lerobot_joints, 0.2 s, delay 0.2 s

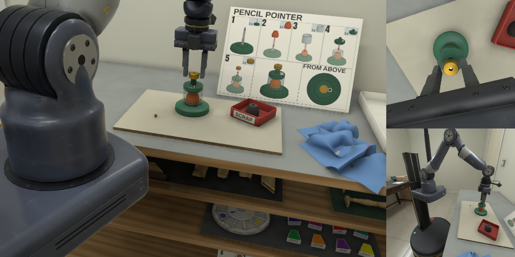R joints -10 50 74 0 56 167, 573 93 125, -1 0 -100, 40 -92 0, 37. Torso joints 503. Base. Camera -215 -417 451, 74 47 -47, 56 -83 5
{"j1.pos": -10.1, "j2.pos": 50.4, "j3.pos": 74.0, "j4.pos": 0.2, "j5.pos": 55.9, "j6.pos": 166.5, "grip.pos": 34, "t1.pos": 503.0, "forward.pos": 0.0, "left.pos": 0.0, "turn_left.pos": 0.0}

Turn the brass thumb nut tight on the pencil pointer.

{"j1.pos": -10.0, "j2.pos": 50.3, "j3.pos": 74.0, "j4.pos": 0.4, "j5.pos": 56.1, "j6.pos": 125.7, "grip.pos": 34, "t1.pos": 503.1, "forward.pos": 0.1, "left.pos": -0.1, "turn_left.pos": 0.0}
